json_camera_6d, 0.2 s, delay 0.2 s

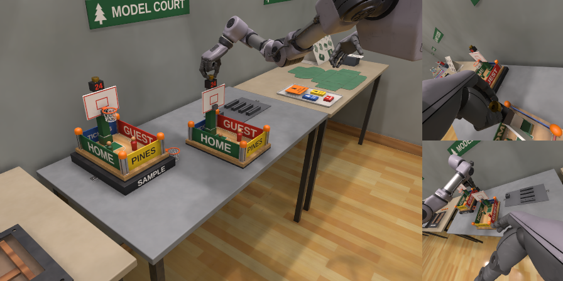R 554 -345 1329, -29 82 -49, -75 12 65, 96, tips 15 -12 123, 26 105 124, 5 106 125, -16 106 122, -40 102 103. L -3 -283 1398, -1 87 49, 95 -14 27, 19, tips 15 -27 124, 22 -61 126, 5 -62 125, -11 -40 63, -27 -38 57. Base. Camera 753, 1 -87 -49
{"right": {"position": [0.554, -0.345, 1.329], "rotation": [-0.592, -0.554, -0.586, -0.753, 0.120, 0.647], "gripper": 0.096, "thumb": [0.015, -0.012, 0.123], "index": [0.026, 0.105, 0.124], "middle": [0.005, 0.106, 0.125], "ring": [-0.016, 0.106, 0.122], "little": [-0.040, 0.102, 0.103]}, "left": {"position": [-0.003, -0.283, 1.398], "rotation": [-0.302, -0.468, 0.831, 0.953, -0.142, 0.266], "gripper": 0.019, "thumb": [0.015, -0.027, 0.124], "index": [0.022, -0.061, 0.126], "middle": [0.005, -0.062, 0.125], "ring": [-0.011, -0.040, 0.063], "little": [-0.027, -0.038, 0.057]}, "base": [0.000, 0.000, 0.000]}

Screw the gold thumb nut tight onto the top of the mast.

{"right": {"position": [0.554, -0.345, 1.328], "rotation": [-0.592, -0.554, -0.586, -0.753, 0.120, 0.647], "gripper": 0.096, "thumb": [0.015, -0.012, 0.123], "index": [0.026, 0.105, 0.124], "middle": [0.005, 0.106, 0.125], "ring": [-0.016, 0.106, 0.122], "little": [-0.040, 0.102, 0.103]}, "left": {"position": [-0.003, -0.283, 1.398], "rotation": [0.388, -0.446, 0.806, 0.921, 0.193, -0.337], "gripper": 0.004, "thumb": [0.017, -0.047, 0.118], "index": [0.021, -0.050, 0.122], "middle": [0.005, -0.054, 0.121], "ring": [-0.011, -0.041, 0.059], "little": [-0.027, -0.038, 0.054]}, "base": [0.000, 0.000, 0.000]}
